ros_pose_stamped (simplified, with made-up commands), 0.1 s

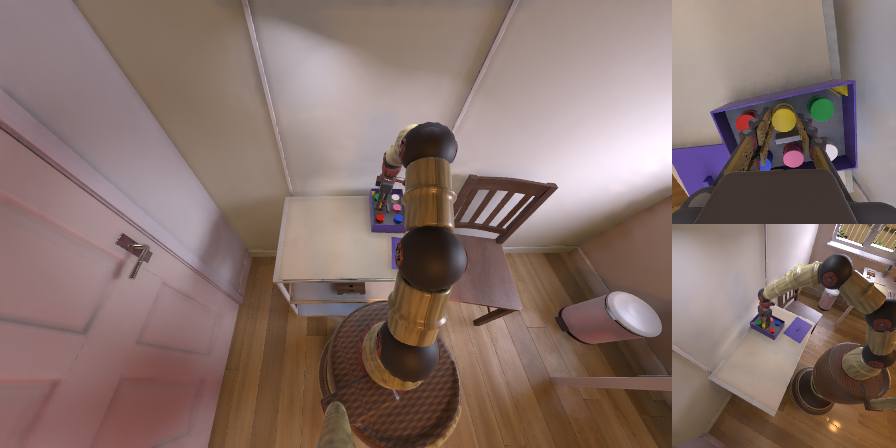R 611 -313 97, 2 2 -100, 83 -56 0, 38. Base. Camera 45 160 951, 52 -22 -83, -38 -92 0
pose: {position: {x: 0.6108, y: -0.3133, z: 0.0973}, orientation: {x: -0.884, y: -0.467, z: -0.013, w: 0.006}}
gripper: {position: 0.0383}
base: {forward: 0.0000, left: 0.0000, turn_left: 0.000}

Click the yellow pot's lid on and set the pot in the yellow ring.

pose: {position: {x: 0.6114, y: -0.3132, z: 0.0964}, orientation: {x: -0.884, y: -0.467, z: -0.013, w: 0.007}}
gripper: {position: 0.0294}
base: {forward: 0.0002, left: 0.0000, turn_left: 0.000}
